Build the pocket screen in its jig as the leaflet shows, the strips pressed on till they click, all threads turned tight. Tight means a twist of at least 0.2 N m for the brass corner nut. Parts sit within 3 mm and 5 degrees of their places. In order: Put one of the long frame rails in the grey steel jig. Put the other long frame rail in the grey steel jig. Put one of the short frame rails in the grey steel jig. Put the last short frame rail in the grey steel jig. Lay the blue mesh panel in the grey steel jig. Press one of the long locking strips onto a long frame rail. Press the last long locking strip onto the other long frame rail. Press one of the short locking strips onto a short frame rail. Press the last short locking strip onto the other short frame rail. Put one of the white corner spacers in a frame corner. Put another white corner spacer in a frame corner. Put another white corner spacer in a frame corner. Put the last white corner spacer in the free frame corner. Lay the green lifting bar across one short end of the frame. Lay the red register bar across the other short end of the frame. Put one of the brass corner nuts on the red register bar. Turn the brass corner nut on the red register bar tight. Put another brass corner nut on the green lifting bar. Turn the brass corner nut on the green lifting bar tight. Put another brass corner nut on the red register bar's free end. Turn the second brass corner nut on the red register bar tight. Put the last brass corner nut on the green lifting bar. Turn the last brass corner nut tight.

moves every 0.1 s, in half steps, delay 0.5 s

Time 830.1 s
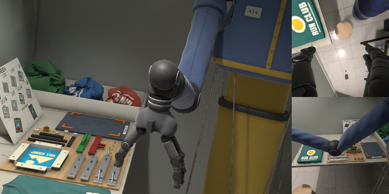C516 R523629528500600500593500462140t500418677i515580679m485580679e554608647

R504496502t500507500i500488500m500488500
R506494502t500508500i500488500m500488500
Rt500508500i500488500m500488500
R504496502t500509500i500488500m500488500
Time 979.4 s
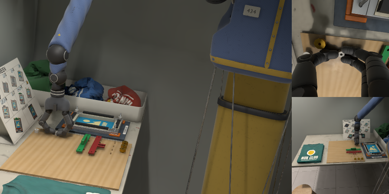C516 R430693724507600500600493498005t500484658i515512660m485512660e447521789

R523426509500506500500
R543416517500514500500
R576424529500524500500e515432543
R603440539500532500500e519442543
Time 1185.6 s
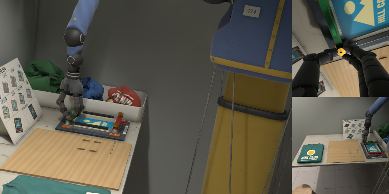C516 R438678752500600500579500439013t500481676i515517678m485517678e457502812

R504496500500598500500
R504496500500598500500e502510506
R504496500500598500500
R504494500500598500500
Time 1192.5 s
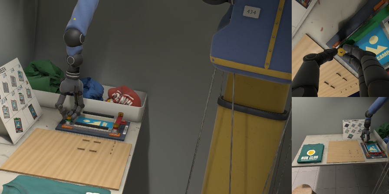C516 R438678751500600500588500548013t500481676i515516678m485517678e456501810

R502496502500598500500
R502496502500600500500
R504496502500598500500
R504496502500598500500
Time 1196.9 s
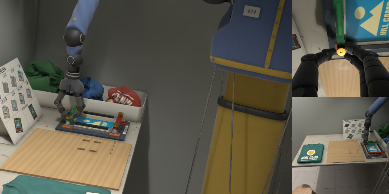C516 R438678752500600500600500497024t500475677i515522678m485522678e456501811

R506498500500402500500
R504496498500400500500
R504496500500402500500
R504496502500402500500
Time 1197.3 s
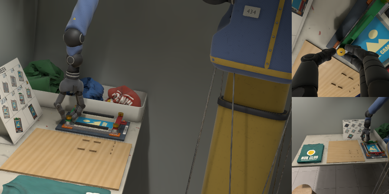C516 R438678751500600500578500563024t500475677i515522678m485522678e455500810

R506498502500402500500e498506496
R506496500500402502500t500504500i500497500m500497500
R504496502500402502500t500505500i500496500m500496500
R504496504500402500500t500505500
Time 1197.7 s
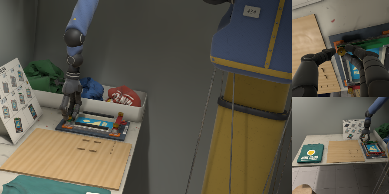C516 R438678751500600500517500599024t500475677i515522678m485522678e455500809

R504498502500422500500t500501500i500496500m500496500
R502498502500460500500i500496501m500496501
Rt500501499i500501500m500501500
Rt500506498i500498499m500499499
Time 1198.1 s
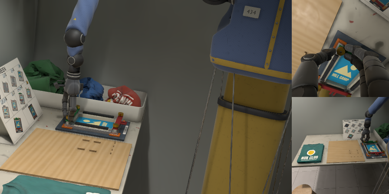C516 R439678751500600500449500586022t500477677i515521678m485521678e455499809

Rt500511496i500495497m500496497
R502496500500522500500t500514495i500492497m500492497
R502496500500560500500t500511496i500493498m500493498
R500496500500588500500t500511496i500493498m500493498e500512502
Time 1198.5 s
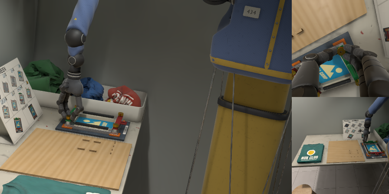C516 R439678751500600500417500556017t500478677i515518679m485517678e454499808

R500496500500598500500
R500496500500598500500i500493497
R500496502500598500500
R500496502500598502500
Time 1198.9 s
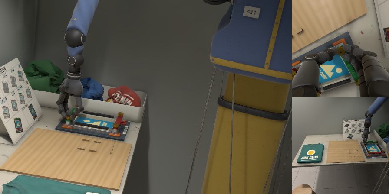C516 R439678751500600500423500564014t500481676i515517677m485517677e454499808

R500496502500598502500e502508506
R500496502500600500500
R500496502500600500500
R500496502500598500500
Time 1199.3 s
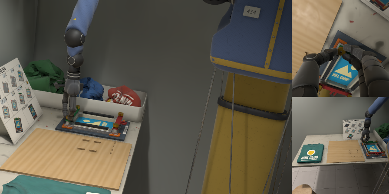C516 R439678751500600500482500598014t500481676i515517677m485517677e455500809

R500496504500598500500
R500496504500598500500e503508508
R502496504500598500500
R502496504500602500500
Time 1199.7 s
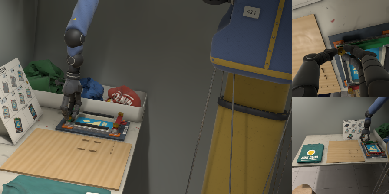C516 R438678751500600500551500586014t500481676i515517677m485517677e455501810

R502496504500600500500
R502494502500598500500
R504494502500598500500
R504496502500598500500e502510506
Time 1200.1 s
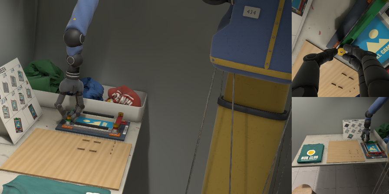C516 R438678751500600500594500533014t500481676i515517677m485517677e456501811

R504496502500598500500
R504494502500598500500
R504494502500600500500
R504496502500600500500
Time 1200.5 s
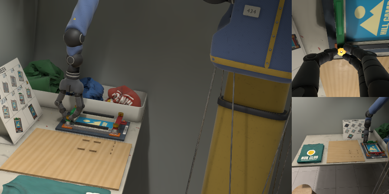C516 R438678752500600499593500462014t500481676i515518677m485517677e456501812

R504494500500598500500e502510506
R504494500500598500500
R504494500500598500500
R504494500500598500500
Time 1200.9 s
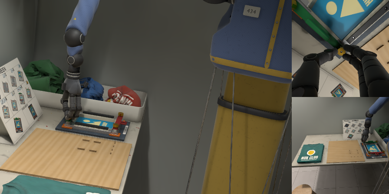C516 R438678752500600500546500411014t500481676i515518677m485517677e457502813

R504494500500598500500
R502494500498598500500e502508504
R502494500498600500500
R502494500500600500500t500505498i500496499m500496499
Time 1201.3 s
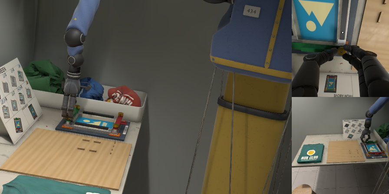C516 R439678752500600500476500403014t500481676i515518677m485517677e458503814

R502494498500600500500t500501500i500501500m500501500e500510502
R502494498500592500500t500499500i500502500m500502500
R502496500500558500500t500498500i500503500m500503500
R502498502500522500500t500498499i500503500m500503500
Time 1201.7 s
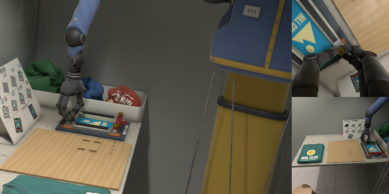C516 R439678752500600500419500441013t500481676i515518677m485517677e458504815

hold
hold
R502496502500460500500
R502496502500422500500
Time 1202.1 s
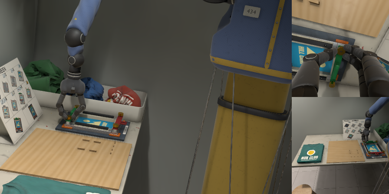C516 R439678752500600500400500505017t500479677i515519677m485518678e459505816

R504496502500402500500e495498492
R504498502500402500500
R500498502500402500500
R500496502500402500500m500501500
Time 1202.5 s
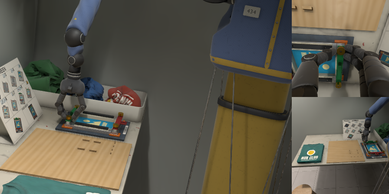C516 R439678752500600500400500507021t500477676i515521678m485521678e459505816

R500496502500400500500t500499500e495500492
R502496502500402500500i500501500
R500498502500402502500m500501500
R500498502500402502500
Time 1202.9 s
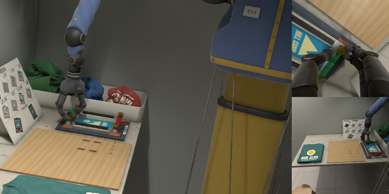C516 R439678752500600500419500442022t500477676i515522678m485521678e458504815

R500498500500402500500e496502494
R502496500500402500500
R500496498500402500500
R502498500500400500500
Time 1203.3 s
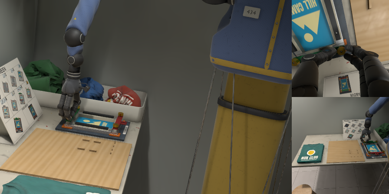C516 R439678752500600500477500403023t500476676i515522678m485522678e457503814

R500498500500402500500
R500498498500402502500e495502492
R502498498500402502500
R502496498500402500500
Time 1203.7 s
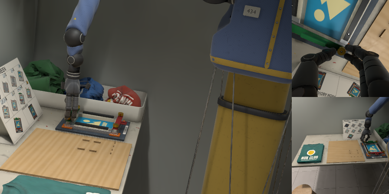C516 R438678752500600500546500411024t500476676i515522678m485522678e457502813

R502496500500402500500
R502498500500402500500e495502492
R504498500500402500500
R504496498500402500500
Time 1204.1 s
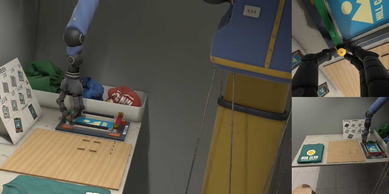C516 R438678752500600500593500463024t500476676i515522678m485522678e456501811

R504496500500402500500
R504498500500402500500e498504498
R504498500500400500500
R504496498498400502500
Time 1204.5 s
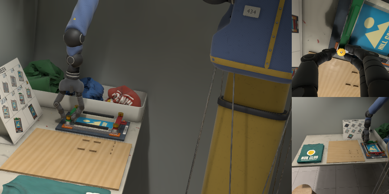C516 R438678752500600500595500532024t500476676i515522678m485522678e456501810

R506498502500402502500
R504496502500404500500
R506496502500402500500
R504496500498402500500t500503500i500497500m500497500
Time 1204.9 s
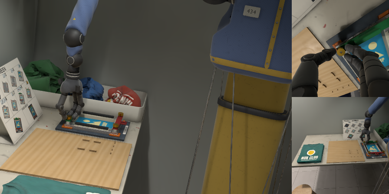C516 R438678751500600500551500586024t500476676i515523678m485522678e455501810

R504498502500402500500i500496500m500496500e498504496
R504498502500402500500t500504500
R504496502500422500500t500499500i500496500m500496500
R504496504500460500500i500496500m500496500
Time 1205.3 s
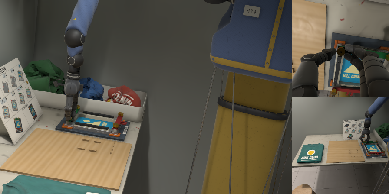C516 R439678751500600500482500598024t500476676i515523678m485522678e455499808

Ri500496500m500501500
Rt500504499i500498499m500498499
Rt500514495i500491496m500491496
R502498500500522500500t500513496i500492497m500491497
